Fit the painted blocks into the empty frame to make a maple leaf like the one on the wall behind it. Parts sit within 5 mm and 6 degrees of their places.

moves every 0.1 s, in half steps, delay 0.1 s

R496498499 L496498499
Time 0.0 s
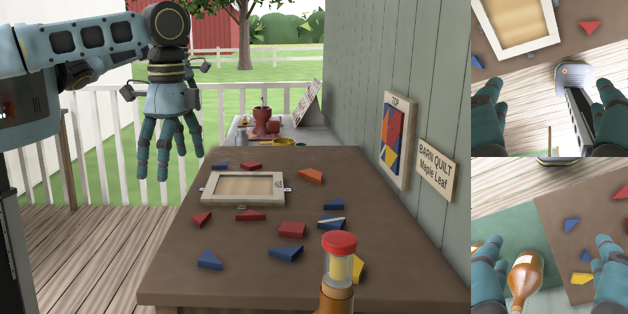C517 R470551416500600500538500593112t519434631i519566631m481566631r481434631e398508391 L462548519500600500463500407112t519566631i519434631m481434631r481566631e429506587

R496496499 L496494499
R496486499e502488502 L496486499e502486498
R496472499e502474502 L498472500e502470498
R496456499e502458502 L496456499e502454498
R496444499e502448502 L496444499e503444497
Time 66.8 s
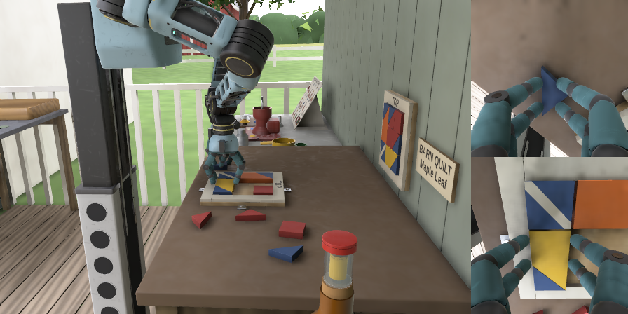C517 R489601531500600500600500491050t519468631i519533631m481533631r481467631e504508466 L485605584500600500569500428015t519516631i519485631m481485631r481515631e487505645

R500492498 Li500505498
R500482498 Lt500497499i500505499m500505498r500494498
R501472492500504500500 Lt500496499i500506498m500506498r500493497
R506470477500510500500 Li500507498m500506498r500492497
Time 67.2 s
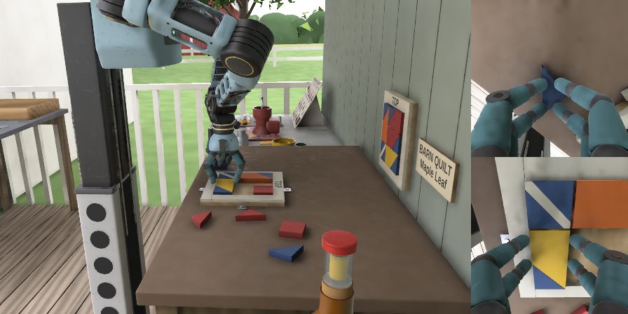C517 R490600531500600500600500491049t519468631i519533631m481533631r481468631e504508466 L485605584500600500569500428007t519513629i519490629m481490629r481512630e487505645

R516474450500520500500 Lt500495498i500508497m500508497r500490496
R526484424500530500500 Lt500494498i500509497m500509497r500489496
R533494397500540500500 Lt500493498i500510496m500510496r500488495
R540498378500548500500 Li500511496r500487495
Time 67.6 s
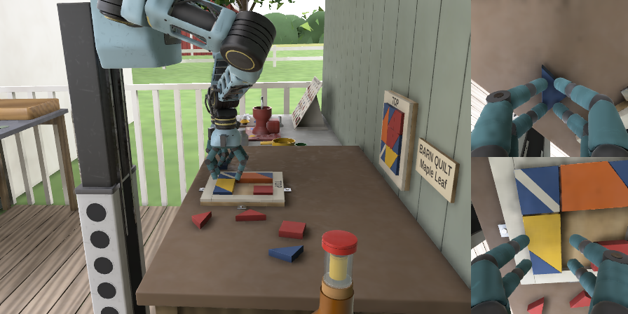C517 R492596524500600500598500482049t519468631i519533631m481533631r481468631e504504458 L485605584500600500569500428007t519513629i519490629m481490629r481512630e487505645

R545500368500552500500 Lt499493497
R546500362498554500500
R546500362498554500500
R544498362498554500500 L498498500
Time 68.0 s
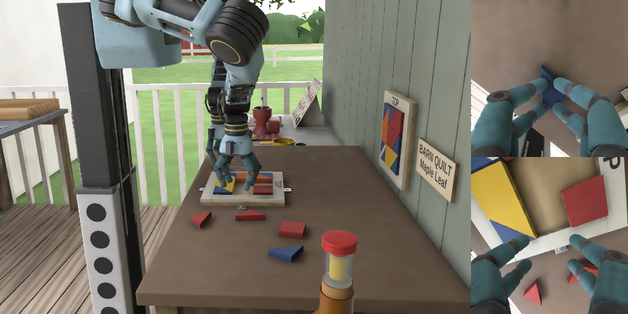C517 R499596503500600500589500454049t519468631i519533631m481533631r481468631e498500439 L485605584500600500569500428006t519513630i519490629m481490629r481512630e487505645

R547498364500556500500 L498488500
R547498364500556500500e417486419 L498468500
R546500362498556498500e422486432 L503454492500494500500
R544500360498554498500 L510446479502484500500
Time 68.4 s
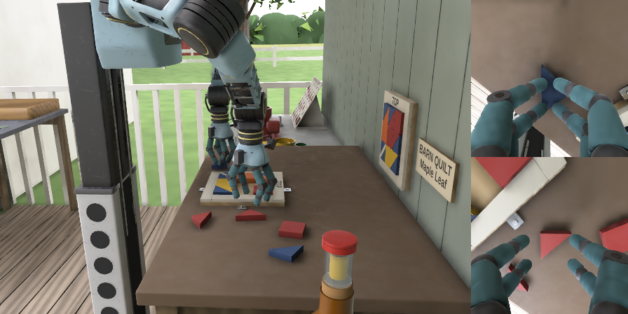C517 R507596481500600501570501429049t519468631i519533631m481533631r481468631e485495423 L485603584500600500569500428006t519512629i519490630m481489629r481512630e487504646

R544500362498554498500 L524454456502466500500
R547500364498554500500 L540466432500446500500
R545502368498552500500 L557482411500428500500
R544506378500548500500 L567492394500414500500e565544420
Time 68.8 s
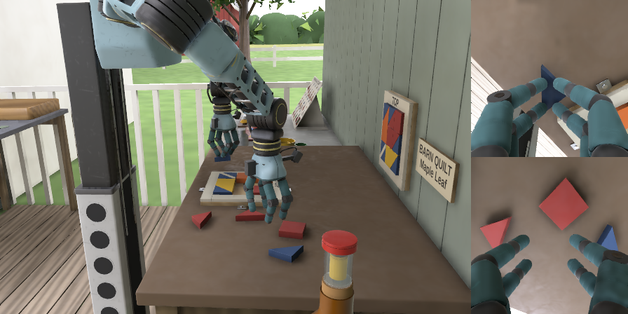C517 R515596457500600500544500410049t519468631i519533631m481533631r481468631e474493415 L489595578500600501580500440006t519512629i519489630m481489629r481512630e489503644

R533512399500540498500 L572496381498408500500e564550406
R524516426498530498500 L574498377498404500500e556550401
R514516453498520498500 L574498377498402498500e545550396
L572498379498400498500
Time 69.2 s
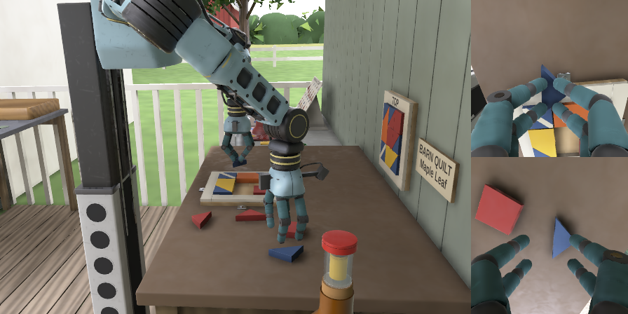C517 R522598439500600501521501402049t519468631i519533631m481533631r481468631e470492412 L501595559500600501599500487006t519512629i519489630m481489629r481512630e500511630

L570498384498404498500
L565500394498412498500
L555504413500428498500
R498498502 L539512436500446498500
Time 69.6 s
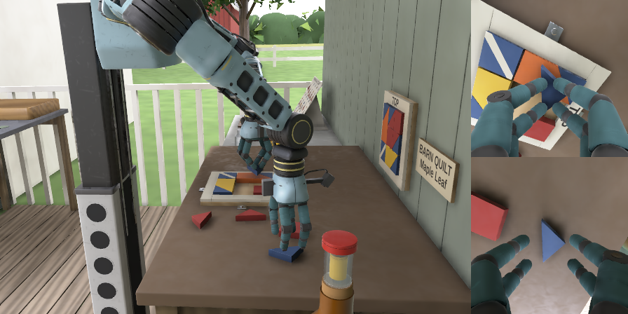C517 R523599436500600500516500401049t519468631i519533631m481533631r481468631e470493413 L513594539499600501591500541006t519512629i519489630m481489629r481512630e505519612

L525514460500464498500
hold
L504504496
hold
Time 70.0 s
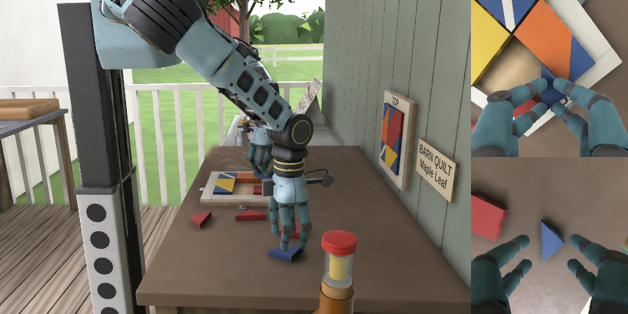C517 R523599436500600500516500401049t519468631i519533631m481533631r481468631e470493413 L519596530499600501577500563006t519512629i519489630m481489629r481512630e506522603

L498500502498500498500
L498500502
hold
hold
